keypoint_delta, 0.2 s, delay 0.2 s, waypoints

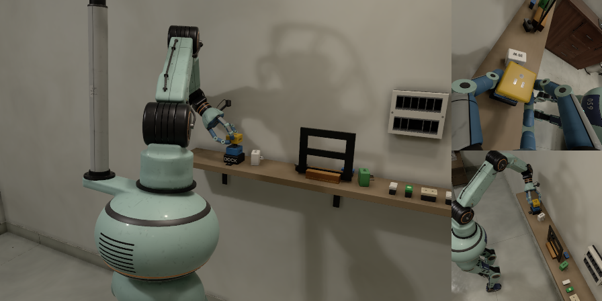R 18 430 1512, 65 63 -42, -52 -3 -85, 40, tips 0 -50 146, 12 12 147, -11 12 147. Base. Camera 533, 0 30 95, 100 1 0

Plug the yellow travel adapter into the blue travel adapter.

R500504499493502490507503514t500530494i499484496m502482495 B500500500
